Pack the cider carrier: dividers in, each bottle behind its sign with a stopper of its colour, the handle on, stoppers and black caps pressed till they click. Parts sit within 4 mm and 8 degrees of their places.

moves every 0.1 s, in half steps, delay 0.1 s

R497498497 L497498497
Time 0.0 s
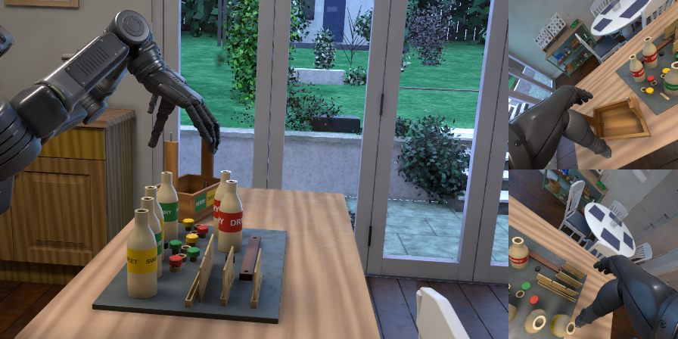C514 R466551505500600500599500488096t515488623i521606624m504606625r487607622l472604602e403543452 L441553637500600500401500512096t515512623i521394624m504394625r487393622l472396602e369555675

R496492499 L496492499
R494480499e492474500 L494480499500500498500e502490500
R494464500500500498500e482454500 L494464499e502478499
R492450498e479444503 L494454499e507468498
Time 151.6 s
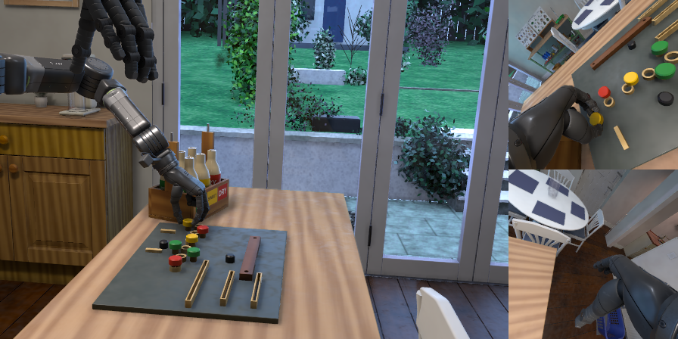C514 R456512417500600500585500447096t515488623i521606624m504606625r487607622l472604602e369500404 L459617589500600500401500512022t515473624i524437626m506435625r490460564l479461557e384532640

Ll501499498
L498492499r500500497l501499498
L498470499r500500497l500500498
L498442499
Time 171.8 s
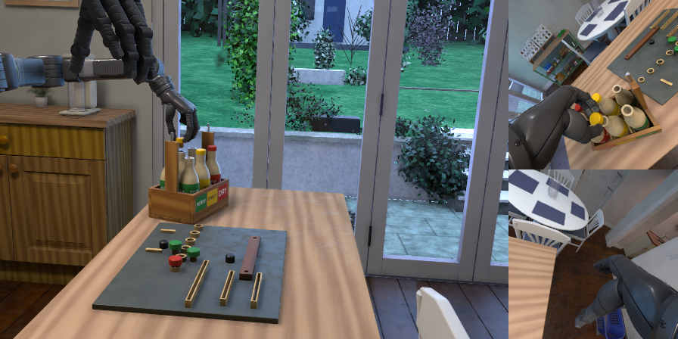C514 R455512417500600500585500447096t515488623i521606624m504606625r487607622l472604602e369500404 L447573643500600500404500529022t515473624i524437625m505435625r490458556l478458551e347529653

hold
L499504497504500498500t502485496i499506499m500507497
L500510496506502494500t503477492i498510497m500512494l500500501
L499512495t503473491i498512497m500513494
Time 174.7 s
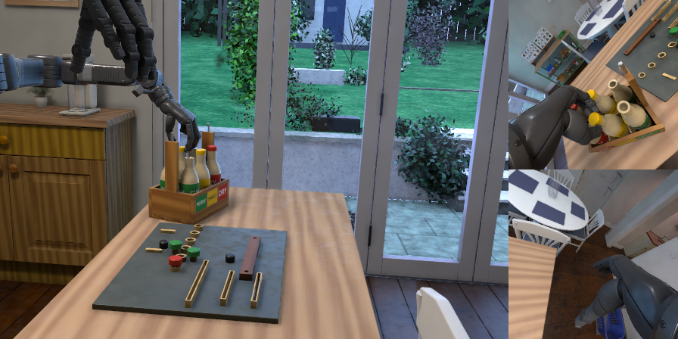C514 R456512417500600500585500447096t515488623i521606624m504606625r487607622l472604602e369500404 L447579643503600503405502530025t513474624i523435625m503433625r490457556l478458551e346529653

Li500498500m500499500
L499492497t500504500i500497500m501499500r500501502l500501501
L500470496t501504500i501496500m502497500r500502503l500502503
L506448490500498500500m503496500r501503505l501503504
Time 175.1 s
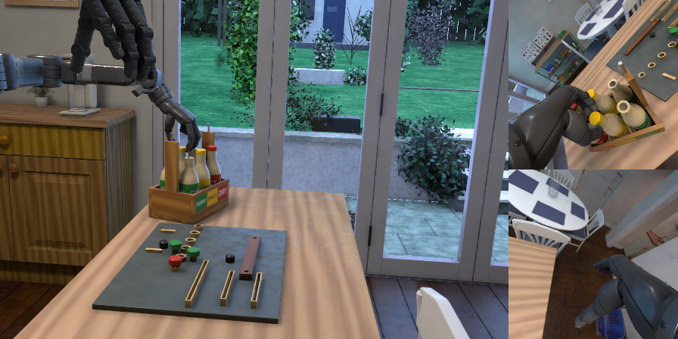C514 R456512417500600500585500447096t515488623i521606624m504606625r487607622l472604602e369500404 L447579643503600503404502530030t513476624i523432625m503431625r490457556l478458551e346529653

L525444466500496500500t502501501i501497501r500501506l501501505
L547456442499496502500
L561482427499496502500r500500504l500500503
L564508422500494500500r500500502
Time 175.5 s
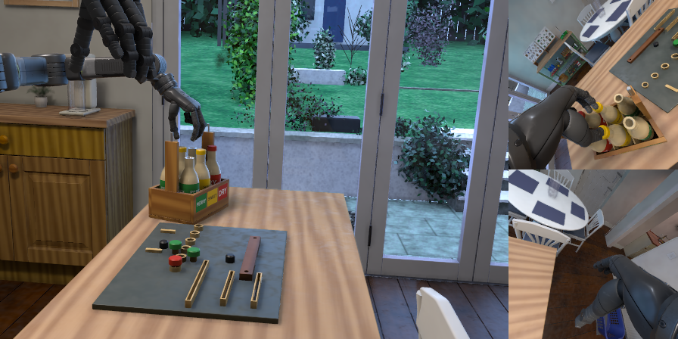C514 R455512417500600500585500447096t515488623i521606624m504606625r487607622l472604602e369500404 L451570638503600503404502528038t514480624i524427625m506427625r490460562l479461556e352527652

L556522415500494500500r500500502l500500502
L543526409500496500500
L529528403500496500500r500500501
L516528400500494500500e551496482
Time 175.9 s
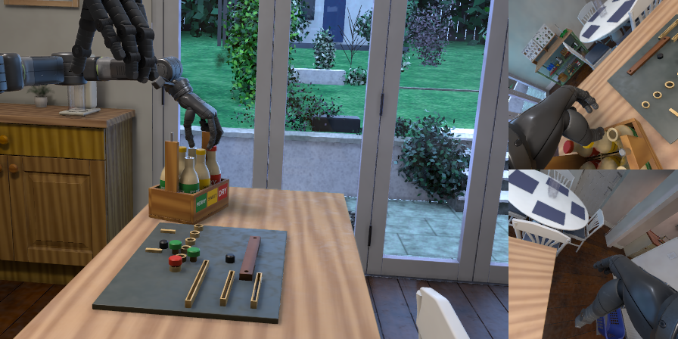C514 R456512417500600500585500447096t515488623i521606624m504606625r487607622l472604602e369500404 L465573619502600502403501524038t515480625i524427626m506427625r490459565l478461559e367526649

L505526400498494499500e546496481
L497526400498496499500e542496481
L488528399499496502500e544498478
L482526398499494502500
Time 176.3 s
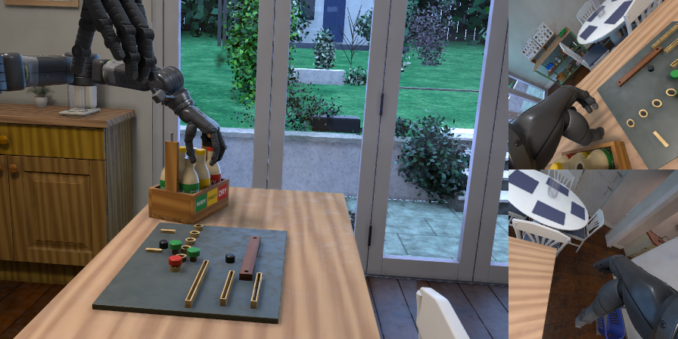C514 R456512417500600500585500447096t515488623i521606624m504606625r487607622l472604602e369500404 L467580597501600502402501520038t515480625i524427626m506427625r490459566l478461559e377526645

L478526400
L476528401498496499500
L475532403498494499500
L475538406497494501500e557506455
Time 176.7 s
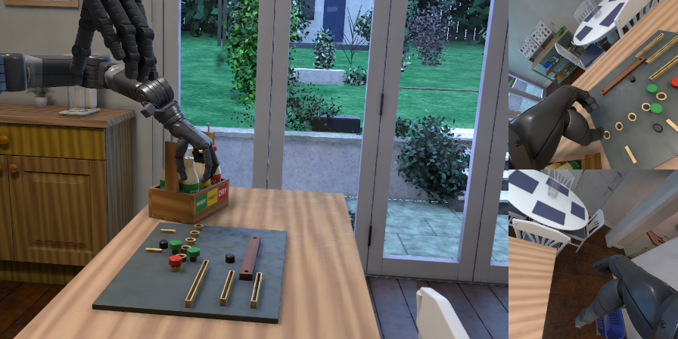C514 R456512417500600500585500447096t515488623i521606624m504606625r487607622l472604602e369500404 L463586576501600501401500517038t515480625i524427626m506427625r490459566l478461559e387526639

L478546409499494502500e558512451
L480552418e554522449
L481564430498496499500
L485576447
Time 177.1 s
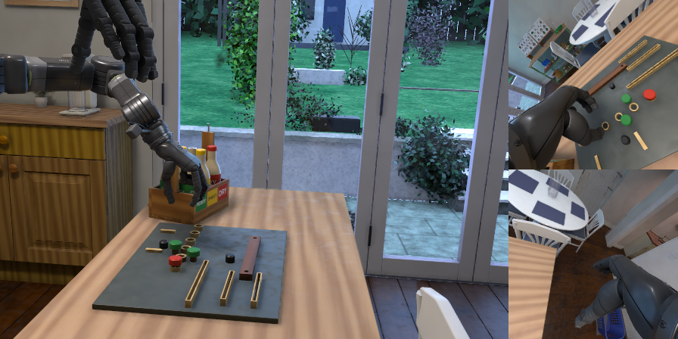C514 R456512416500600500585500447096t515488623i521606624m504606625r487607622l472604602e369500404 L459596556500600501401500513038t515480625i524427626m506427625r490459566l478461559e399529629

L491562469
L494546487
L497522498
L497506501
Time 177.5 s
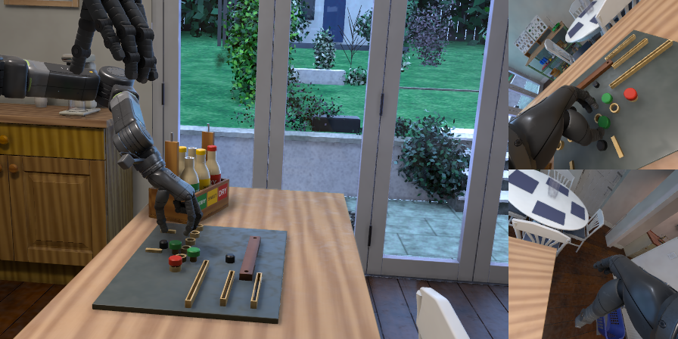C514 R456512416500600500585500447096t515488623i521606624m504606625r487607622l472604602e369500404 L457610549500600500401500512038t515480625i524427626m506427625r490459566l478461559e404537622

hold
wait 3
L499498502
hold
hold
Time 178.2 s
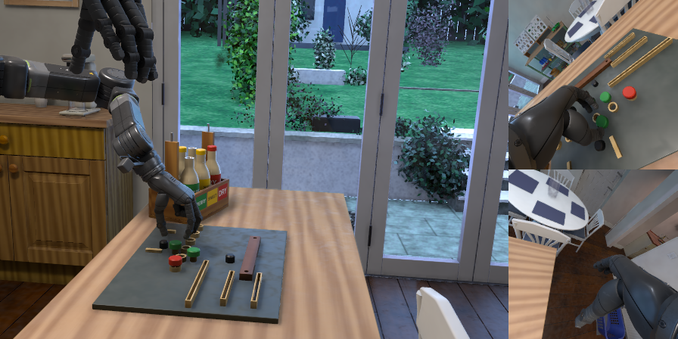C514 R456512416500600500585500447096t515488623i521606624m504606625r487607622l472604602e369500404 L457611549500600500401500512038t515480625i524427626m506427625r490459566l478461559e404537622

hold
L497510501
L496522500499500502500t500496500i500504500m501502501
L496526500t500494500i500507500m501504501
L497522501t500494500
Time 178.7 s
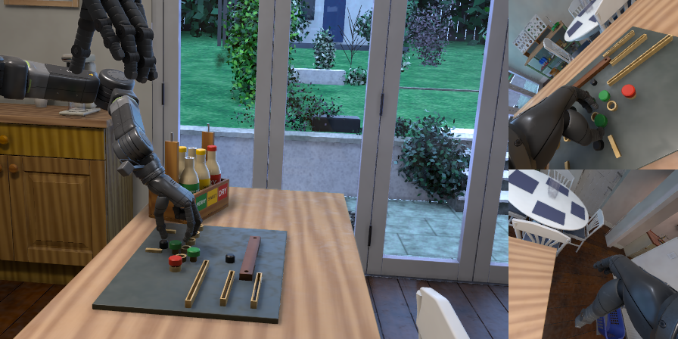C514 R456512416500600500585500447096t515488623i521606624m504606625r487607622l472604602e369500404 L457613549500600500401500512037t515479625i524428626m506427625r490459566l478461559e404539622

L497514501t500495500i500507500m500506500
Lt500495500i500507500m500506500
Lt500500499i500505500m500506500
Lt500498499i499503499m500501499
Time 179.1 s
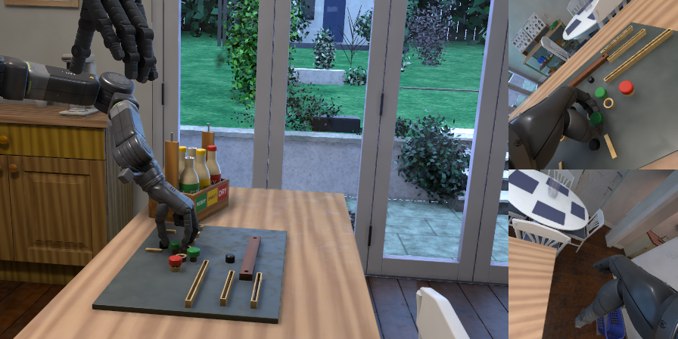C514 R456512416500600500585500447096t515488623i521606624m504606625r487607622l472604602e369500404 L457617549500600500401500512025t515474625i524435626m507433626r490459566l478461559e404540621

Lt501491498i499505498m499503498l501500499
Lt501483496i499507497m499505497r500500497l501500497
Lt502479494i498509497m499507497
Li498510497r500500497
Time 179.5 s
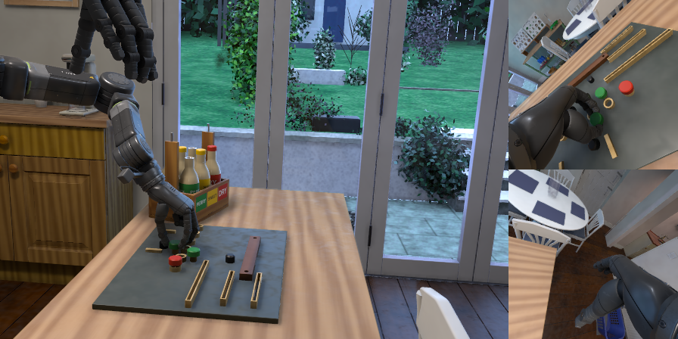C514 R456512416500600500585500447096t515488623i521606624m504606625r487607622l472604602e369500404 L457617549500600500401500512023t515473624i524437626m506435625r490459565l479461559e404540621

Lt502482495m500508497r500500497l501500498
Ll501500498
L499494502r500500497l500500498
L500470507r500500497l500500498e497482505
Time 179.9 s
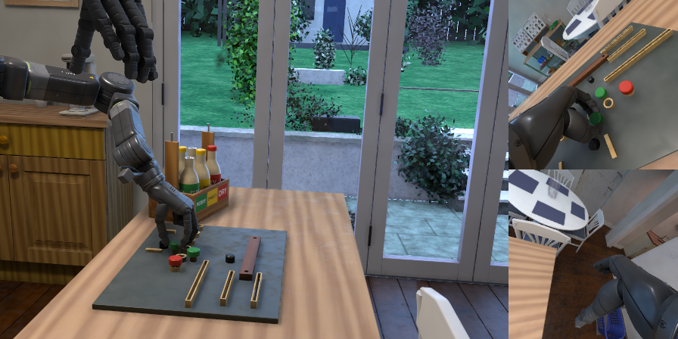C514 R456512416500600500585500447096t515488623i521606624m504606625r487607622l472604602e369500404 L456617549500600500401500512021t515472624i524437626m506435625r490460561l479460555e404540621

L503444518e490468517
L510432548r500499497l500499498e473462537
L516436578e456464553
L521436592e447464557
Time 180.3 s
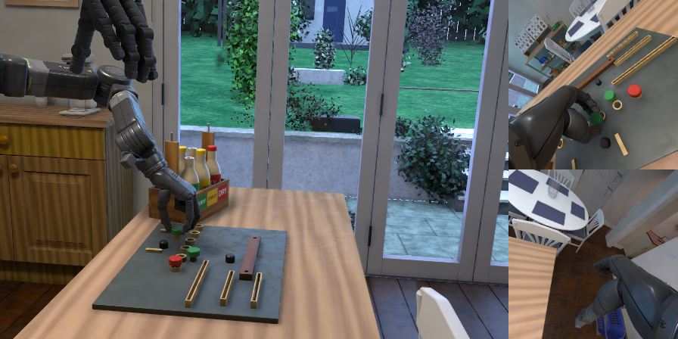C514 R456512416500600500585500447096t515488623i521606624m504606625r487607622l472604602e369500404 L457609552500600500401500512021t515472624i524437626m506435625r490460559l479460553e401535626

L522440595r500499499l500499499
L522442595
L521444592
L520444594r499499499l500499499
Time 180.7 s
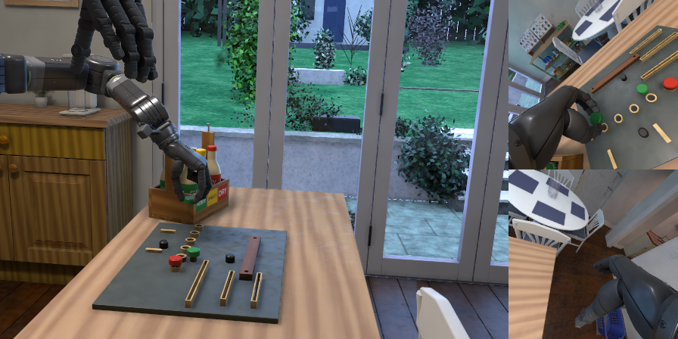C514 R456512417500600500585500447096t515488623i521606624m504606625r487607622l472604602e369500404 L463595574500600499401500512021t515472624i524437626m506435625r490458557l478459552e389528637

L517444595
L512442596
L505442596503500499500
L494440595
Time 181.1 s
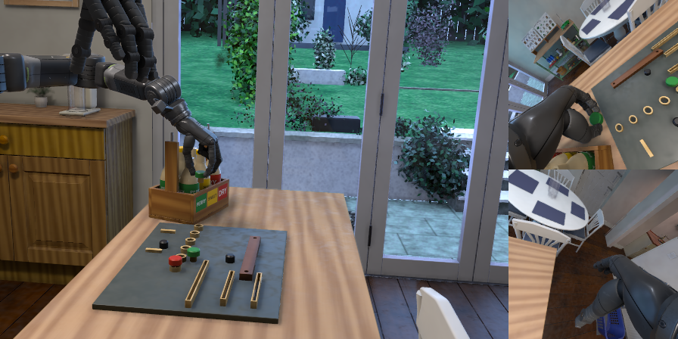C514 R456512417500600500585500447096t515488623i521606624m504606625r487607622l472604602e369500404 L467583595500600499401500512021t515472624i524437626m506435625r490458556l478458551e378526644

L483436590
L465434581
L448438571
L426444560
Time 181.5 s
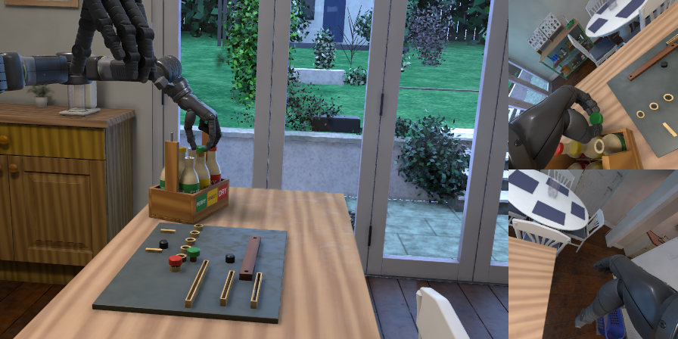C514 R456512417500600500585500447096t515488623i521606624m504606625r487607622l472604602e369500404 L464571614500600500401500512021t515472624i524437626m506435625r490458556l478458551e367526648

L414458549
Re500500500 L416496538e416524515
L427532531
L456550518
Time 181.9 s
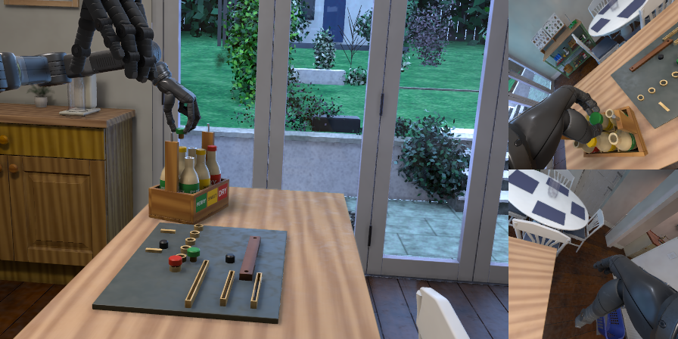C514 R456512417500600500585500447096t515488623i521606624m504606625r487607622l472604602e369500404 L447563626500600501401500512021t515472624i524437626m506435625r490458556l478458551e350528653

L482548506
L497528498
hold
L499498497
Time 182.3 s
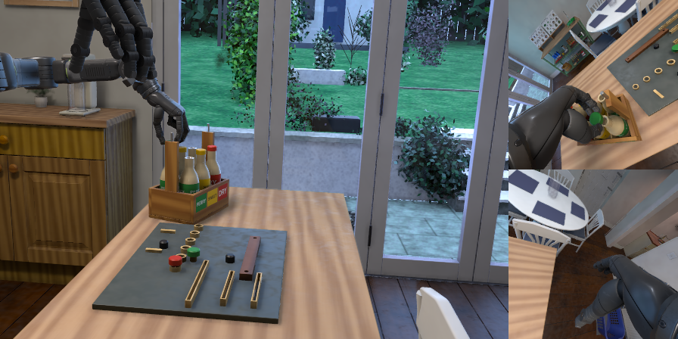C514 R455512417500600500585500447096t515488623i521606624m504606625r487607622l472604602e369500404 L441573628500600500401500512021t515472624i524437626m506435625r490458556l478458551e342530653

hold
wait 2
L499498497
L500498496
hold
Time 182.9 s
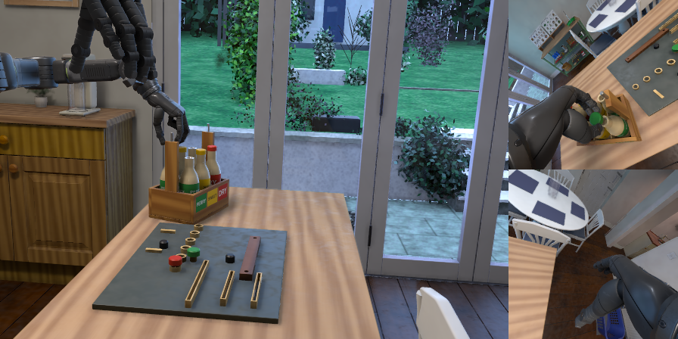C514 R456512417500600500585500447096t515488623i521606624m504606625r487607622l472604602e369500404 L441573628500600500401500512021t515472624i524437626m506435625r490458556l478458551e342530653

hold
hold
L497504498496500500500t504471489i497516494m500512495r500500501l501501501
L497510498494500499500t506459480i496523490m499519491
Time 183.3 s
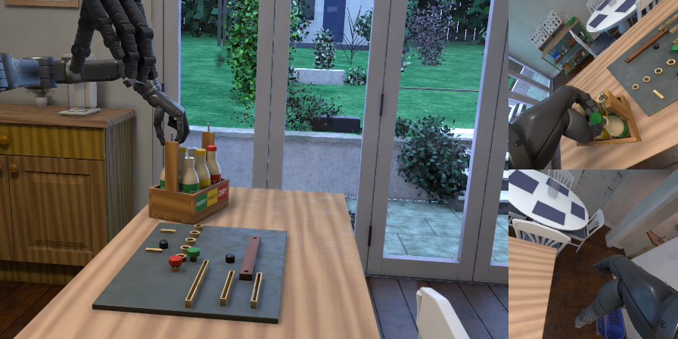C514 R456512417500600500585500447096t515488623i521606624m504606625r487607622l472604602e369500404 L441573628500600500401500512021t515472624i524437626m506435625r490458556l478458551e343530653

L497514498t506457479i496524490m499520491r500499500
L499516497
L499518497l500499499
L499520497
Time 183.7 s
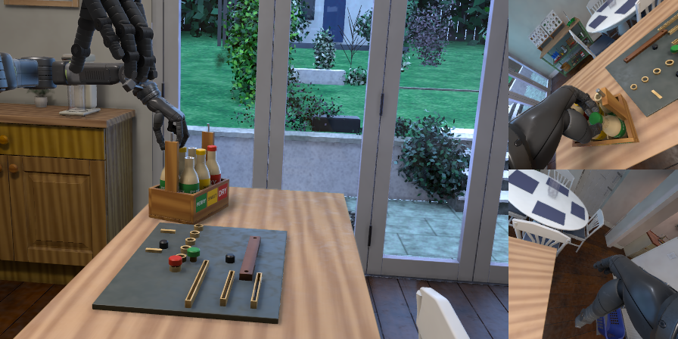C514 R456512417500600500585500447096t515488623i521606624m504606625r487607622l472604602e369500404 L441577628500600498401500512020t515471624i523437626m504435625r490457556l478459552e342530653

L499520497
L498520499
L498528499
L497534501
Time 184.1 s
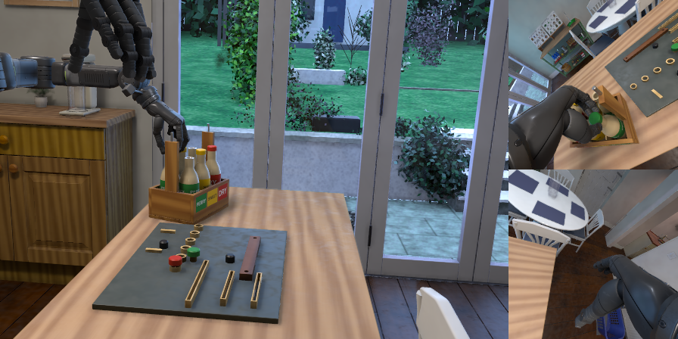C514 R455512417500600500585500447096t515488623i521606624m504606625r487607622l472604602e369500404 L441579628501600497401502512020t515471624i523437625m504436625r490457556l478458551e342530653

L499534502
hold
hold
L499526502t502477492i499512496m501510496
L499518502t500499500i500500501m500501500
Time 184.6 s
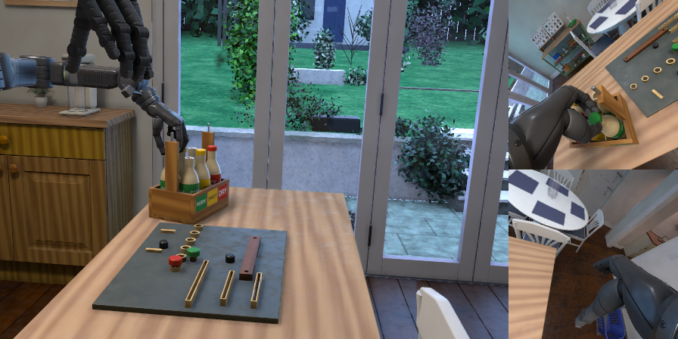C514 R455512416500600500585500447096t515488623i521606624m504606625r487607622l472604602e369500404 L441580627502600498401503512019t515471624i522437625m504436624r490457556l478458551e342530653

L499508502t500501500i500499500m500499500
L499498502t500501500i499498500m500498500
L497492501t500501499i499498499m500498500
Lt500501500i500497500m500498500
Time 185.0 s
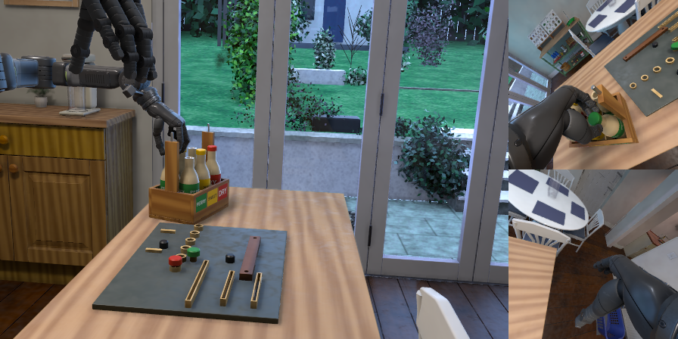C514 R456512417500600500585500447096t515488623i521606624m504606625r487607622l472604602e369500404 L441580628500600498401500512024t515474624i523435626m504434625r490457556l478458551e342530653

Lt500505500i501494500m500494501r500502503l501502502
Lt500504500m501495500r500501503l500501503
Lt500502500i501497499m502497500r500502506l501502506
Li501500500m502501500l500501503
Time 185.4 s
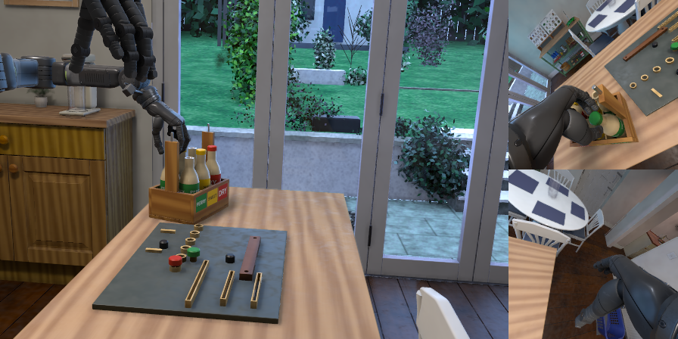C514 R455512417500600500585500447096t515488623i521606624m504606625r487607622l472604602e369500404 L441579628500600498401501512033t515477624i523430626m504429625r490458558l478459553e341530653

L501482498t500502500i500498500m501499500l501502504
L500452496r500500502l501501503e505506499
L501422491i500498500m500498500r500500502e512504500
L504402481r500500502l500500502e524500498
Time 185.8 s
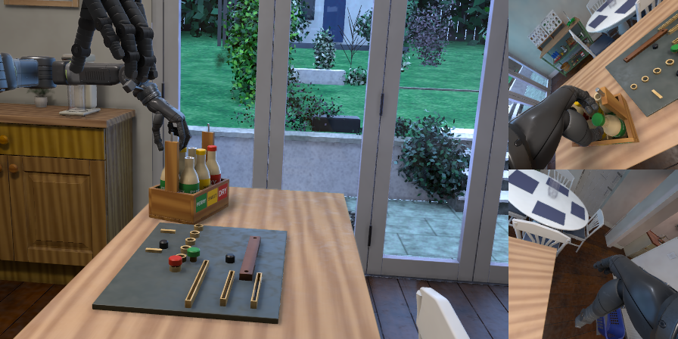C514 R456512417500600500585500447096t515488623i521606624m504606625r487607622l472604602e369500404 L441575628500600497401501512036t514479624i523428625m506428625r490459563l479461558e342530653

L512410461r500500502
L523436432
L531476411r500501501
L534512401
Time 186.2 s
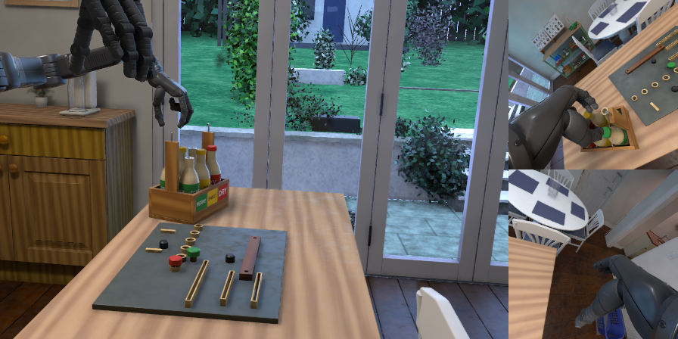C514 R455512417500600500585500447096t515488623i521606624m504606625r487607622l472604602e369500404 L444558620500600498401501512038t514479624i524427625m506427625r490459565l478461559e349529653

L531538402502500501500
L530546401
L529546403
L529544403
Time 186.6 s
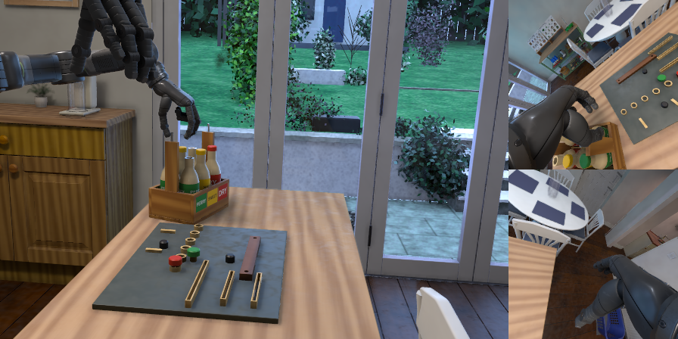C514 R456512417500600500585500447096t515488623i521606624m504606625r487607622l472604602e369500404 L450562602500600499401500512038t514479624i524427625m506427625r490460566l478461559e364525650

L527544402
L525544401e583490459
L525546401501500498500e581494451
L526544403
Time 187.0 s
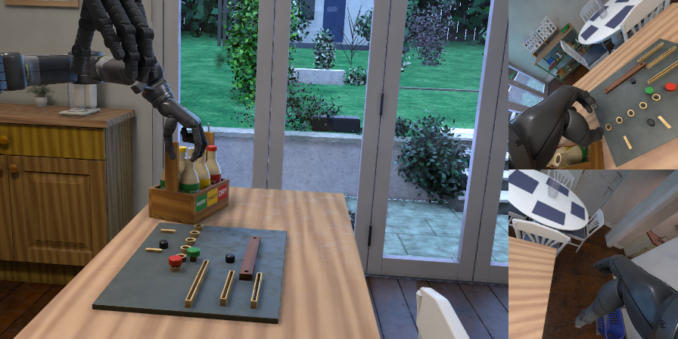C514 R456512417500600500585500447096t515488623i521606624m504606625r487607622l472604602e369500404 L457574578499600498401499512038t514479624i524427625m506427625r490460566l478461559e381524642

L524548402
L522550406500500500500
L522558410
L520564416501500498500e561526427
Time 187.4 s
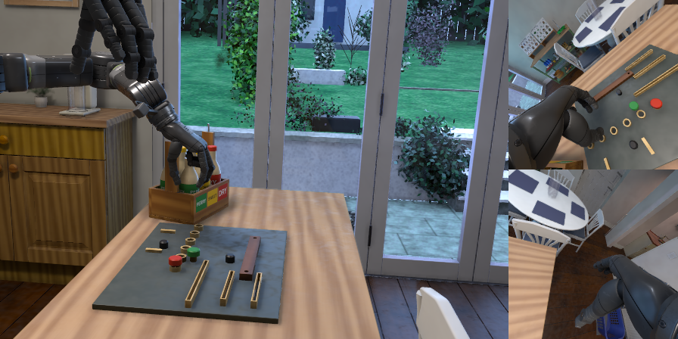C514 R456512416500600500585500447096t515488623i521606624m504606625r487607622l472604602e369500404 L463585557500600499401500512038t514479624i524427625m506427625r490460566l478461559e399526629

L518574424e553532427
L514582438e540538438
L509582459e526540453
L505562480
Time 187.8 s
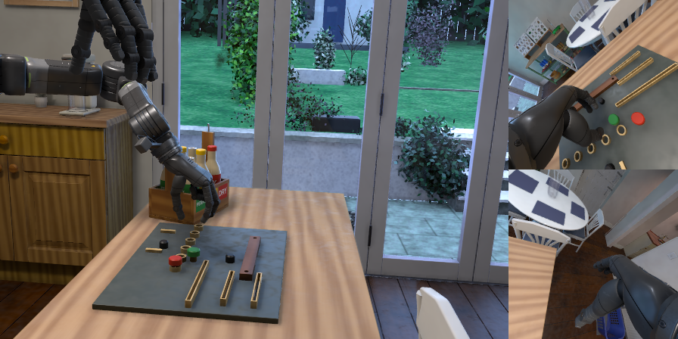C514 R456513416500600500585500447096t515488623i521606624m504606625r487607622l472604602e369500404 L468601541500600500401500512038t514479624i524427625m506427625r490460566l478461559e410533614

L500538496
L497514501500500500500
L497500501
hold
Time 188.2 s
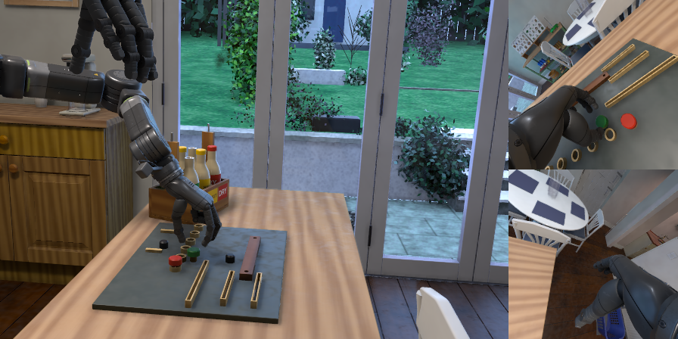C514 R456512416500600500585500447096t515488623i521606624m504606625r487607622l472604602e369500404 L468611538500600500401500512038t514479624i524427625m506427625r490460566l478461559e411538610

hold
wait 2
L498498503
hold
hold
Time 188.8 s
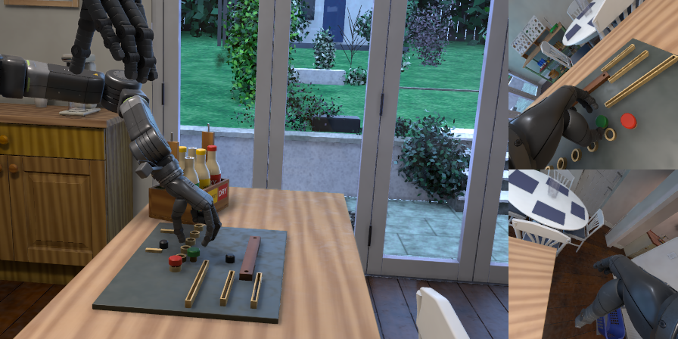C514 R456512416500600500585500447096t515488623i521606624m504606625r487607622l472604602e369500404 L468611538500600500401500512038t514479624i524427625m506427625r490460566l478461559e411537610

hold
L497510501
L497522501t501498500i500503500m500502500
L497528501t501496500i500505500m500504500
